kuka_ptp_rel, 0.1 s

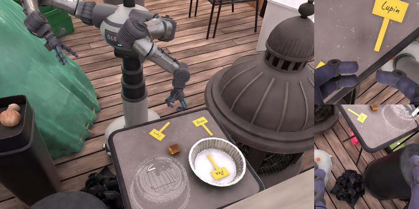R joints 137 54 51 114 -30 -45 11, 315 -88 1004, 8 73 -67, 91 21 34, 83, tips 0 -50 96, 8 49 97, -8 49 97. L joints 114 -14 -55 129 98 -58 -27, 242 320 819, 16 -3 -99, -7 -100 2, 15, tips 0 14 81, 8 -13 83, -8 -13 83. Torso joints 256. Camera 909 515 1539, -65 -27 -71, -38 92 1

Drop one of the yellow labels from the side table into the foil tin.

R: PTP_REL {A1 -0.13, A2 0.03, A3 -0.09, A4 0.13, A5 -0.11, A6 0.20, A7 -0.06}
L: PTP_REL {A1 -1.31, A2 0.98, A3 5.97, A4 -5.25, A5 -3.16, A6 6.49, A7 3.17}
L: GRIP(25.5)
SET_torso({t1 1.2})
